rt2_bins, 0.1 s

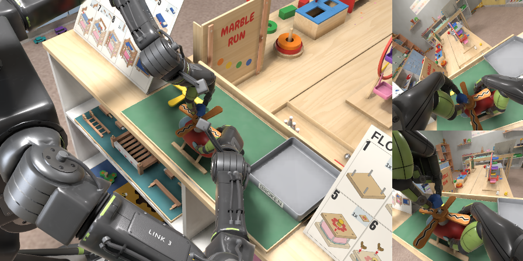R 450 -31 77, -19 70 -68, 96 28 2, 45, tips 15 18 124, 21 78 126, 4 78 126, -11 73 122, -27 73 109. L 447 5 175, -1 0 -100, -96 -27 1, 13, tips 15 -27 124, 15 -65 126, 6 -45 63, -10 -43 56, -22 -41 51. Base. Camera 17 -716 994, 34 59 -73, 87 -50 0

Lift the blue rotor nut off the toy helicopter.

0 128 128 129 128 128 128 120 128 125 128 128 130 128 128 130 128 128 131 128 128 130 128 131 142 134 131 124 120 255 128 128 128 128 128 128 128 128 128 128 128 128 128 128 128 128 128 128
